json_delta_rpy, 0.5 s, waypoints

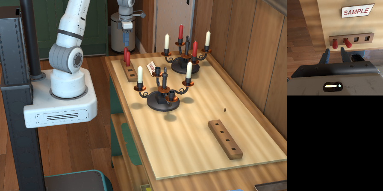R 384 362 143, -1 0 -100, 0 -100 0, 36. Base. Camera -6 -1535 998, 22 83 -52, 97 -24 3

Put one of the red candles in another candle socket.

{"arm": {"position": {"x": 1.7, "y": 0.0, "z": -66.6}, "rotation": {"roll": 0.1, "pitch": 0.0, "yaw": 0.0}}}
